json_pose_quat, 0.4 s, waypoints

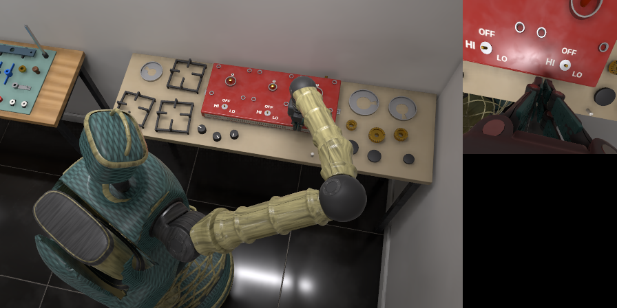R 649 -223 928, -1 0 -100, 38 -92 -1, 3. Base. Camera -60 -636 2482, 27 31 -91, 63 -77 -8
{"arm": {"position": [0.649, -0.223, 0.928], "rotation": [0.002, -0.981, -0.196, 0.004], "gripper": 0.003}, "base": [0.000, 0.000, 0.000]}

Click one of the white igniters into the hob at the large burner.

{"arm": {"position": [0.747, -0.196, 0.960], "rotation": [-0.001, -0.981, -0.192, 0.001], "gripper": 0.000}, "base": [0.000, 0.000, -0.001]}
